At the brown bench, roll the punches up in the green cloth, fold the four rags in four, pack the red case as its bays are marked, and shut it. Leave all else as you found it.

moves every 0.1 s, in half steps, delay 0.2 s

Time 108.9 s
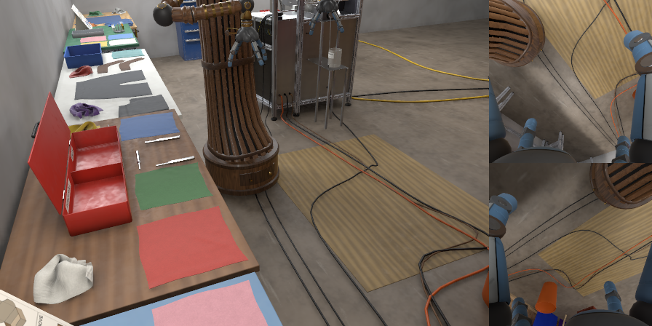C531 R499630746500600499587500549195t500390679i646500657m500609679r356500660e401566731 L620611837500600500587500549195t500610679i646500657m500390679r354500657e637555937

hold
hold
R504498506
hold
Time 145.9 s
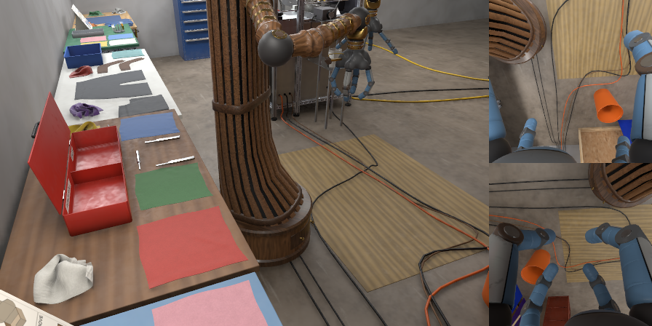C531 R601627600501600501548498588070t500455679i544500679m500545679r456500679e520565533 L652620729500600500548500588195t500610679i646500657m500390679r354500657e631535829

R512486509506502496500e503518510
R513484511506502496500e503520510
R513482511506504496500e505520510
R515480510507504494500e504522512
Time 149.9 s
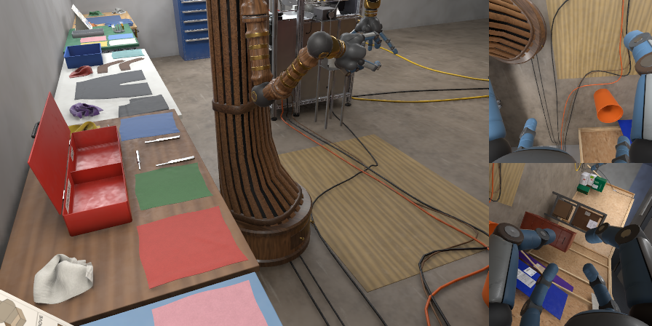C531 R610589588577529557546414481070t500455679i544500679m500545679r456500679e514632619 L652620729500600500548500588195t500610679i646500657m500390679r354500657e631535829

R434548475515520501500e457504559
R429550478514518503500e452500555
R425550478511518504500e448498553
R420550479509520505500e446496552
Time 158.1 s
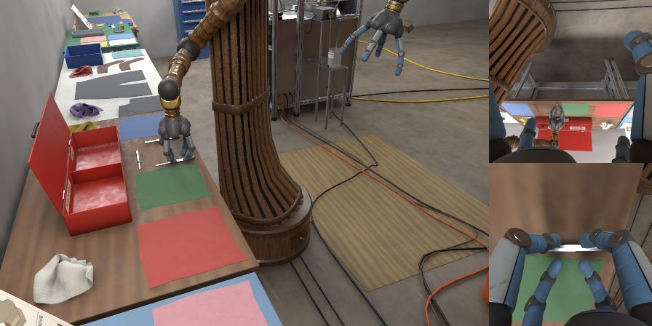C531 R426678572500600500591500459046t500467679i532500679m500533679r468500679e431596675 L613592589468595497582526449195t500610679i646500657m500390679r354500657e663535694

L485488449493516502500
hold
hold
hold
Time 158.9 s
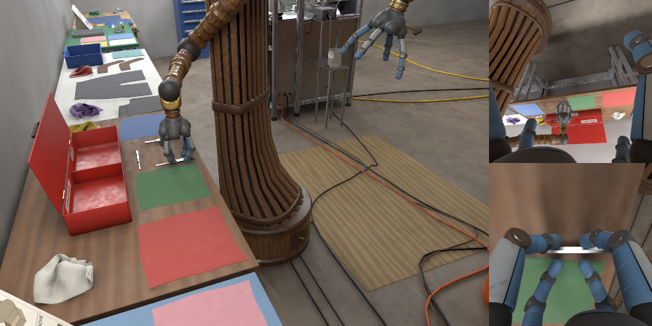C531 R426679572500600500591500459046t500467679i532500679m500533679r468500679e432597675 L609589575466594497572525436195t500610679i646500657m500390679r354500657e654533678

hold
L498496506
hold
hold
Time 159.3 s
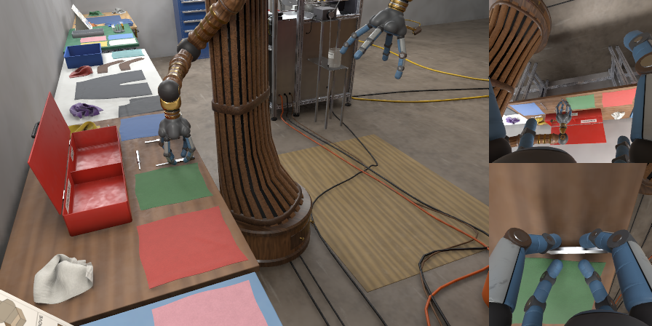C531 R426680572500600500591500459046t500467679i532500679m500533679r468500679e432597676 L608589574466594497573525436195t500610679i646500657m500390679r354500657e654533678

R499502502t500501500i499500500m500499500r501500500
R499504502t500502500i496500499m500496499r504500499
R499506502t500506497i490500496m500491496r509500496
R499504502t500501500i498500500m500499500r501500500
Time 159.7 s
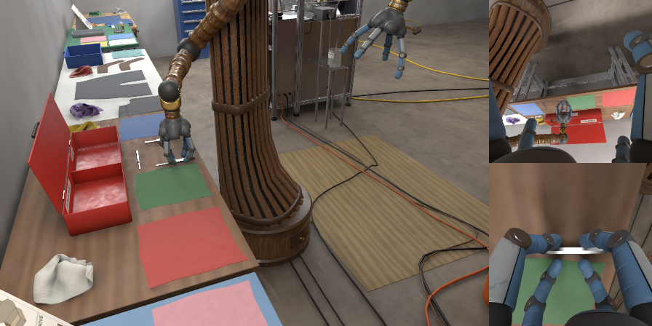C531 R426680572500600500591500459045t500467679i532500679m500532679r468500679e432597676 L608589574466594497573525436195t500610679i646500657m500390679r354500657e654533678

R499502502t500504499i495500498m500495498r505500498
Rt500499502i505500502m500504502r496500502
Rt500499501
hold
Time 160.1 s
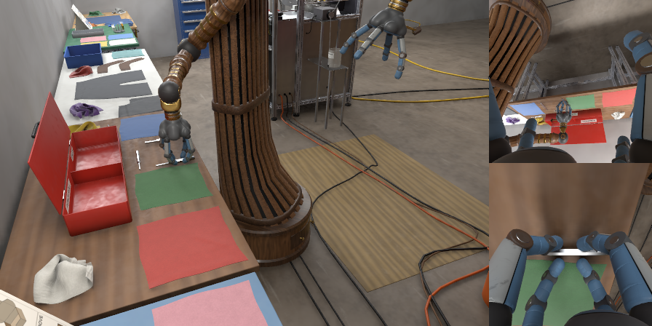C531 R426681572500600500591500459036t500471678i526500677m500527677r473500677e432597675 L608589574466594497573525436195t500610679i646500657m500390679r354500657e654533678

Ri502500501
hold
R500498504
hold
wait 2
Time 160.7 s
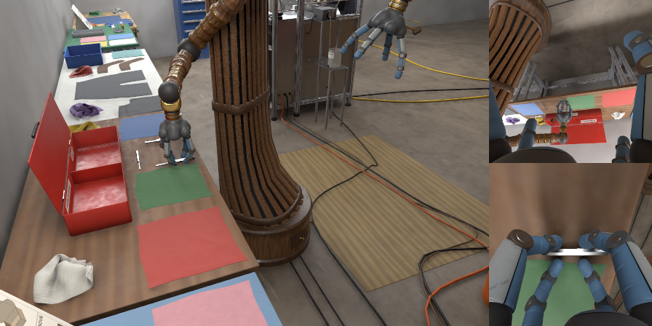C531 R426681572500600500591500459041t500470679i531500679m500531679r470500678e432597675 L608589574466594497573525436195t500610679i646500657m500390679r354500657e654533678

Rt500505500i495500500m500496500r504500500
hold
Rt500505500i494500500m500495500r504500500
Rt500505500i494500500m500495500r505500500
Rt500505500i494500500m500495500
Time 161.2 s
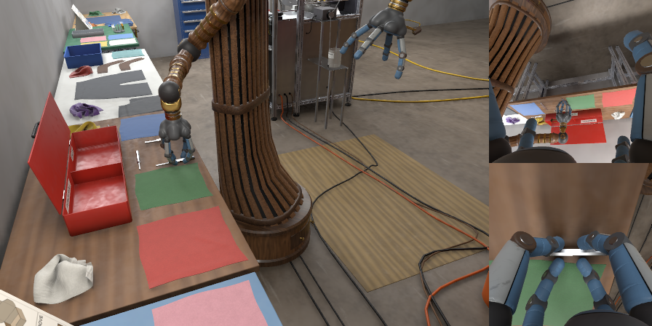C531 R426681572500600500591500459034t500474679i527500679m500528679r473500679e432597676 L608589574466594497573525436195t500610679i646500657m500390679r354500657e654533678

Rt500505500i494500499m500495500r505500500
Rt500505500i494500499m500495500r505500500
Rt500505500i494500500m500495500r505500500
Rt500503498i496500498m500496498r503500498
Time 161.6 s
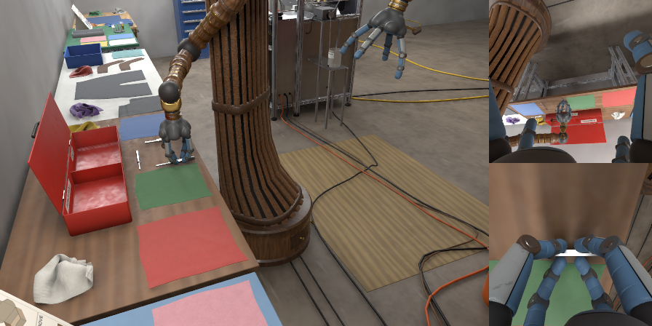C531 R426681572500600500591500459023t500480679i521500679m500522679r477500679e432597676 L608589574466594497573525436195t500610679i646500657m500390679r354500657e654533678

Rt500506496i490501494m501490494r510499494
Ri492501495m501491495r508499495
Ri496502498m501495498r505498498
Ri494502497m501494497r506499497
Rt500503499i493502497m501493497r507499497
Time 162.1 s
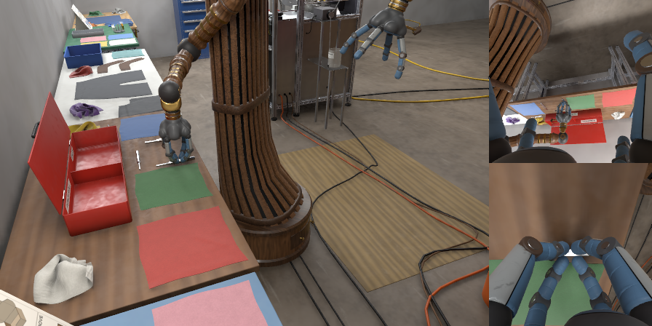C531 R426681572500600500591500459013t500485677i516498677m499518677r482501677e432597676 L608589574466594497573525436195t500610679i646500657m500390679r354500657e654533678

R499500504t500504498i492502496m501492496r508499496
Rt500504498i491502495m502491496r509498496
Rt500505497i490502494m502491494r509498495
R499496504i489502494m502490494r510498494
R499490502t500506497i488502494m503489494r511497494
R499486502t500507496i487503492m503488493r512497493
R499482502m503488493r513497493
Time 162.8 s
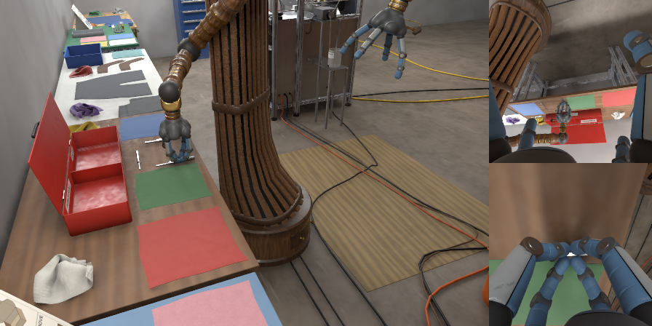C531 R426681573500600500591500459010t500486676i515497677m497516676r484503677e432597676 L608589574466594497573525436195t500610679i646500657m500390679r354500657e654533678

R499482504r512497493
R499480504
R499484502
hold
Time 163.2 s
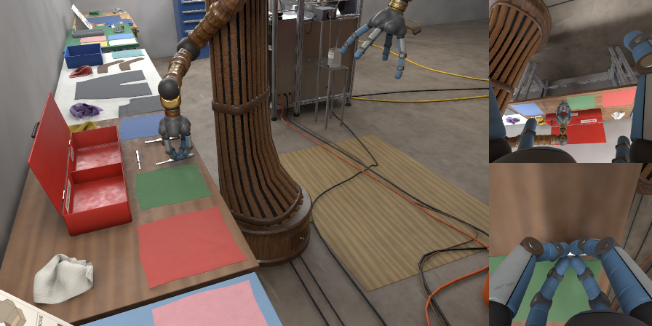C531 R426678572500600500591500459010t500486676i514496677m497515676r484503676e431596676 L608589574466594497573525436195t500610679i646500657m500390679r354500657e654533678

hold
hold
R502494490500512500500
R503490480500524500500
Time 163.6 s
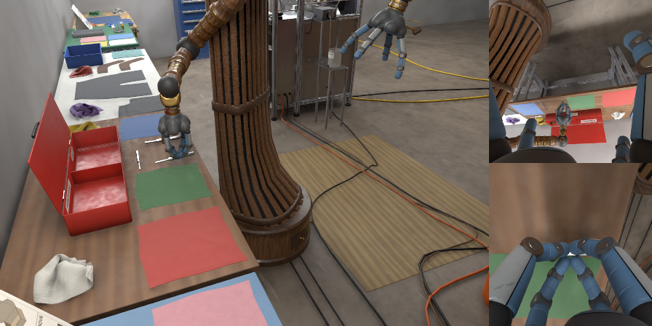C531 R426676572500600500591500459010t500486676i514496677m497515676r484503676e431596676 L608589574466594497573525436195t500610679i646500657m500390679r354500657e654533678

R503488474500528500500
R504488472500528500500
R505488474500528500500
R505488474500528500500
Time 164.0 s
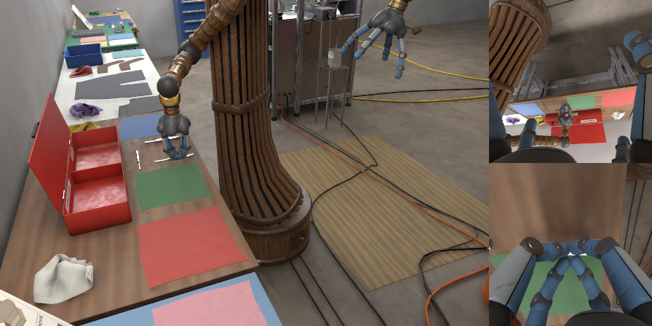C531 R427674568500600500585500447010t500486676i514496676m497515676r484503676e433599672 L608589574466594497573525436195t500610679i646500657m500390679r354500657e654533678

R503486474497528501500
R505486474499528502500
R505488474500528500500
R505490474500528500500
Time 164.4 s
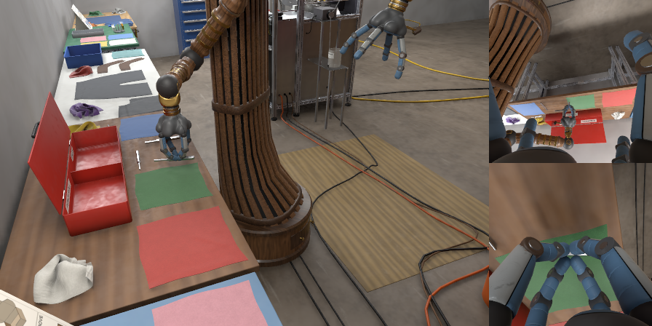C531 R428672561500600500569500428010t500486676i514496676m497515676r484503676e436604666 L608589574466594497573525436195t500610679i646500657m500390679r354500657e654533678

R505494474500532500500e526528465
R506498472499534502500
R506500472499534502500
R507500470498534499500
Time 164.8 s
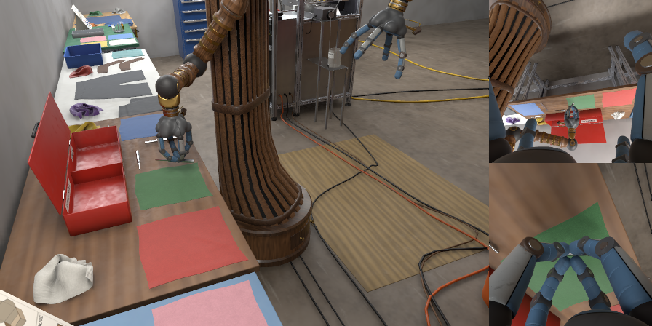C531 R429670555500600501551501414010t500486676i514496676m497515676r484503676e440610659 L608589574466594497573525436195t500610679i646500657m500390679r354500657e654533678

R506502472498534499500
R506502472499534502500
R506500472499534502500
R509500471500534500500
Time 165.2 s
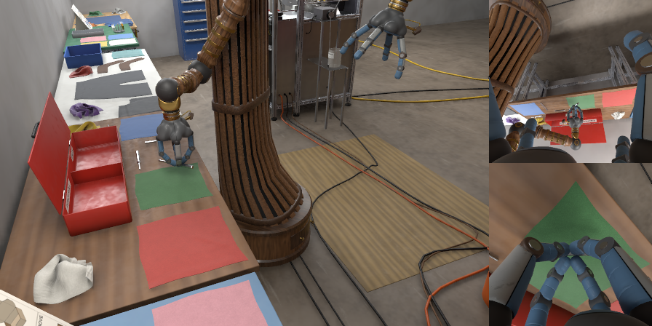C531 R431671548500600500527500404010t500486676i514496676m497515676r484503676e445615651 L608589574466594497573525436195t500610679i646500657m500390679r354500657e654533678

R506500472500534500500
R506500472499534502500
R506500472497536501500
R506500472497536501500
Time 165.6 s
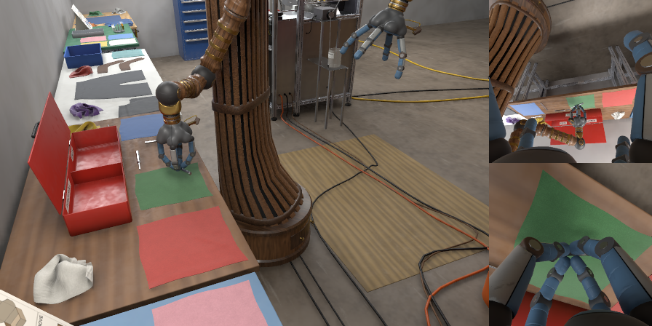C531 R432672541500600501500501400010t500486676i514496676m497515676r484503676e450619643 L608589574466594497573525436195t500610679i646500657m500390679r354500657e654532678

R506502472500534500500
R506500472500534500500
R506500472499534502500
R506502472497532501500
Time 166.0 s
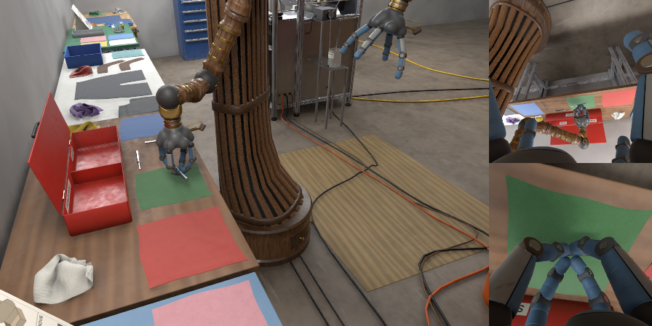C531 R434672534500600501474501404010t500486676i514496676m497515676r484503676e453621636 L608589574466594497573525436195t500610679i646500657m500390679r354500657e654532678

R504506484497520501500
R499510497
R499514504
R500514504
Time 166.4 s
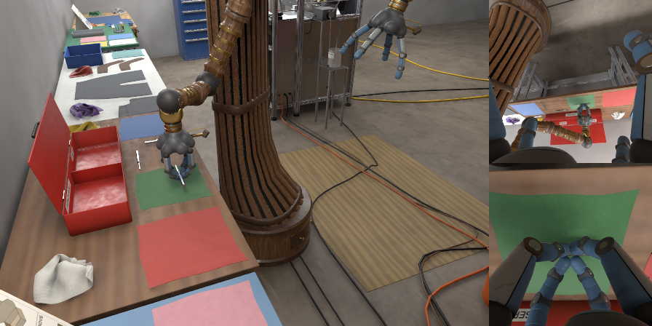C531 R435674529500600500456500410010t500486676i514496676m497515676r484503676e456622630 L608589574466594497573525436195t500610679i646500657m500390679r354500657e654532678

R501514503
R499514502
R499512504
R499506504e506504496
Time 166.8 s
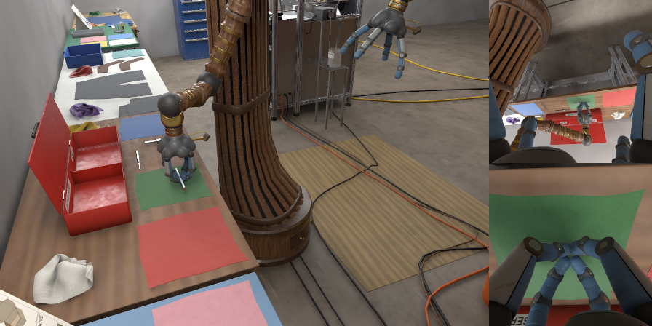C531 R435678529499600500456500410010t500486676i514496676m497515676r484503676e457623631 L608589574466594497573525436195t500610679i646500657m500390679r354500657e654532678

R499504504e507504494
R499504502
hold
hold
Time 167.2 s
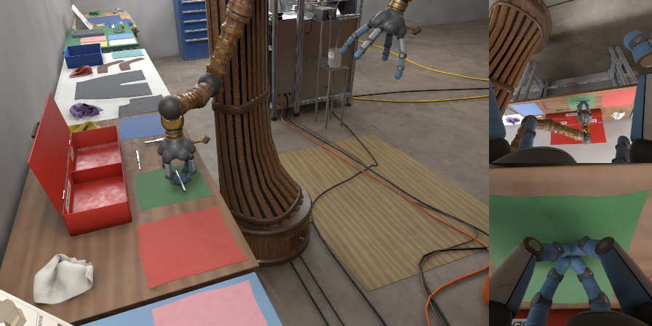C531 R435680530499600500456500410010t500486676i514496676m497515676r484503676e458623631 L608589574466594497573525436195t500610679i646500657m500390679r354500657e654533678

hold
R499498504t500505497i490504494m503490494r510497494
Rt500498499i499504498m503499498r501497498
Rt500489502i510504502m503509502r492497502
Rt500487503i514504503m503512503r488497503
Rt500489503i513502503m502513503r488498503
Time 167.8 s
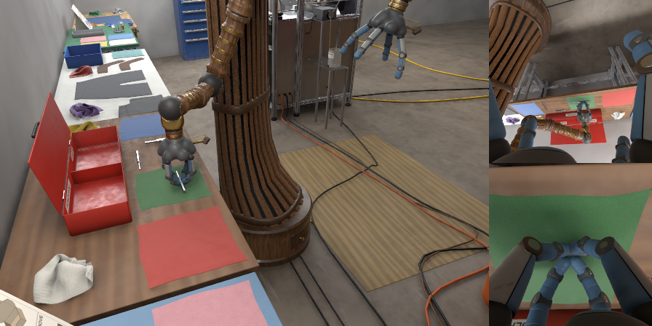C531 R435680530499600500456500410012t500485676i515497676m497516676r484503676e458623631 L608589574466594497573525436195t500610679i646500657m500390679r354500657e654533678

Ri507500501m501506501r494499501
Rt500499500i502500500m500502500
hold
hold
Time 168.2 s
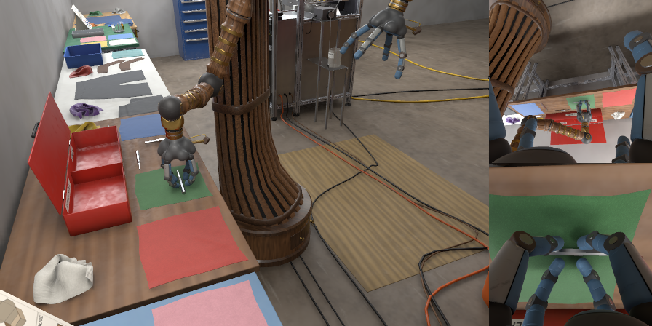C531 R435680530499600500456500410036t500472679i528500679m500528679r472500678e458623631 L608589574466594497573525436195t500610679i646500657m500390679r354500657e654533678

hold
R499484502t500498500i502500500m500502500r498500500
R499470502t500497500i503500500m500503500r497500500
R499464502t500496500i504500500m500504500r496500500
R499466508500498500500
R489468534501484498500
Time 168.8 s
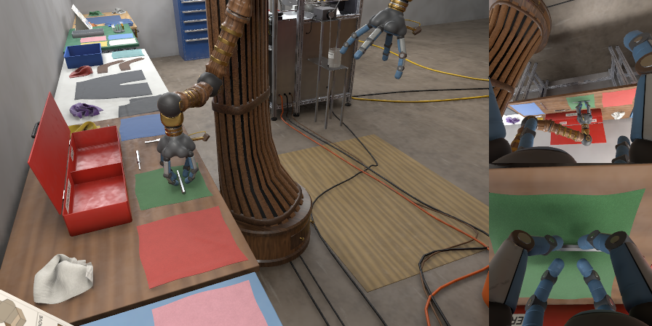C531 R435676529499600500456500410040t500470679i530500679m500530679r471500678e457623630 L608589574466594497573525436195t500610679i646500657m500390679r354500657e654533678

R480470559501472498500
R482480547500480500500e480490537
Re463480518
Re454474508
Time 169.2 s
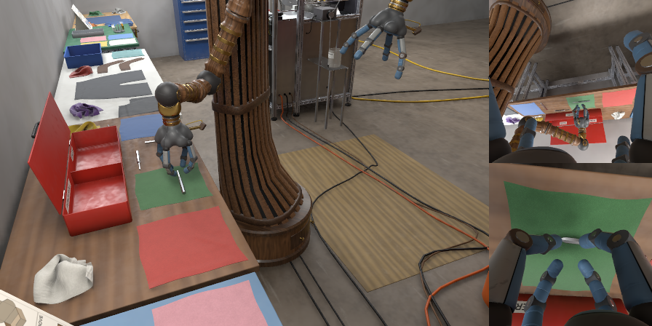C531 R433670536500600500466500406044t500468679i532500679m500532679r468500678e456622635 L608589574466594498573525436195t500610679i646500657m500390679r354500657e654533678

Re453472506
Re452472508
Re455470507
Re455470507
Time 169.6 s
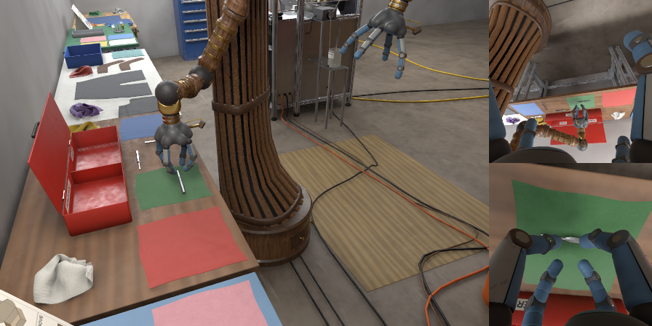C531 R432670538499600500469500405045t500468679i532500679m500532679r468500678e447617639 L608589574466594498573525436195t500610679i646500657m500390679r354500657e654532678

Re456468505
Re456466503
R496494511499494497500t500499500m500501500r499500500e458466510
R483484541499480497500e465468536
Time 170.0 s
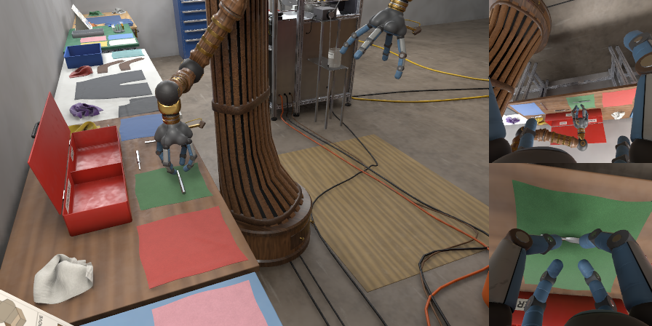C531 R432670538499600500469500405045t500468679i532500679m500532679r468500678e437611641 L608589574466594497573525436195t500610679i646500657m500390679r354500657e654533678

R473476567500470500500e473468560
R473482578500466500500
R476494576501466498500
R475498572501466498500
